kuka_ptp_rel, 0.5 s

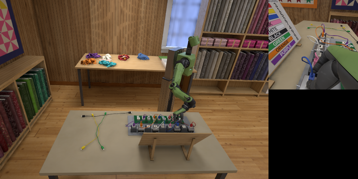R joints 28 55 57 -85 119, 430 -754 925, 34 -39 -86, -72 -69 3, 5, tips 15 33 124, 16 60 125, 7 45 63, -10 43 56. Torso joints 677. Base. Camera 862 -1809 1801, -59 66 -47, 72 69 6

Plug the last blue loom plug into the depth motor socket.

PTP_REL {A1 -0.01, A2 -0.16, A3 -1.17, A4 1.89, A5 -0.87}
GRIP(0.0)
